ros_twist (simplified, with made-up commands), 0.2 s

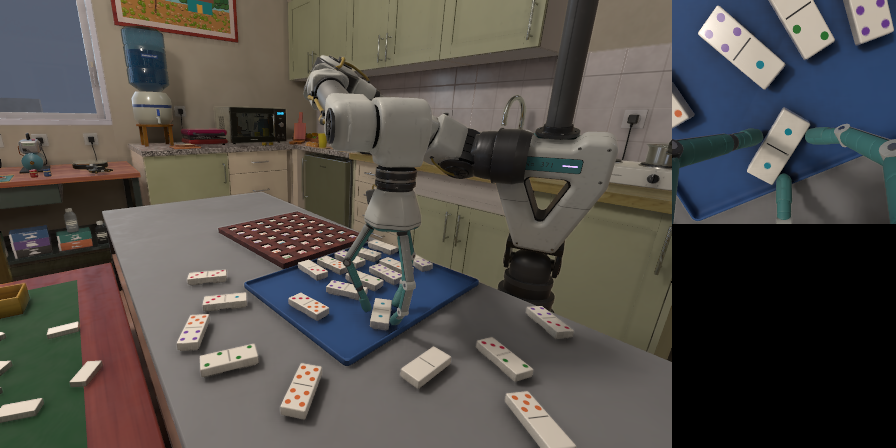R 567 -187 24, 0 0 -100, -35 94 0, 48, tips 0 -30 200, 26 15 200, -26 15 200. Base. Camera 1035 11 330, -80 -52 -30, -55 84 2

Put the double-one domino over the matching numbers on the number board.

twist: {linear: {x: 0.002, y: -0.001, z: -0.006}, angular: {x: 0.00, y: 0.00, z: 0.00}}
gripper: {position: 0.039}
thumb: {thumb_x: 0.000, thumb_y: 0.029, thumb_z: 0.000}
index: {index_x: -0.021, index_y: -0.007, index_z: -0.001}
middle: {middle_x: 0.024, middle_y: -0.017, middle_z: -0.001}
cmd_vel: {linear: {x: 0.000, y: 0.000}, angular: {z: 0.00}}
